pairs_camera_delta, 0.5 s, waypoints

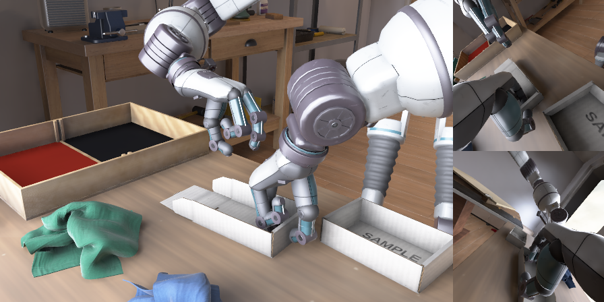R 25 -3 820, 27 96 3, 60 -14 -79, 36, tips 23 19 140, 23 97 142, 9 54 93. L 96 141 706, 14 97 21, 62 8 -78, 0, tips 25 -44 133, 28 -69 133, 8 -56 78. Camera 401, 0 -93 -38

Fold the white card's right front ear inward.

R: position x=+0 y=+48 z=+14 rotation rx=+0.1 ry=+0.0 rz=+0.0 thumb thumb_x=+0 thumb_y=+0 thumb_z=+0 index index_x=+0 index_y=+0 index_z=+0 middle middle_x=+0 middle_y=+0 middle_z=+0 | L: position x=+3 y=+9 z=+2 rotation rx=-0.2 ry=-0.1 rz=-0.1 thumb thumb_x=+1 thumb_y=-15 thumb_z=-7 index index_x=+2 index_y=+10 index_z=-5 middle middle_x=+0 middle_y=+1 middle_z=+3
